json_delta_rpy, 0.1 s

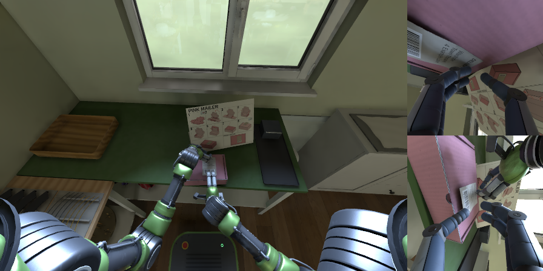R 411 -36 120, 94 4 -34, 34 1 94, 20, tips 0 -19 145, 12 18 146, -12 18 146. L 557 -19 97, 33 -55 -77, 82 57 -6, 17, tips 0 18 146, 12 -15 145, -12 -17 146. Base. Head 0 52. Camera 104 -1 855, 62 0 -79, 0 -100 0

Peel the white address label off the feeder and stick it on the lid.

{"left": {"grip": 0.02}}
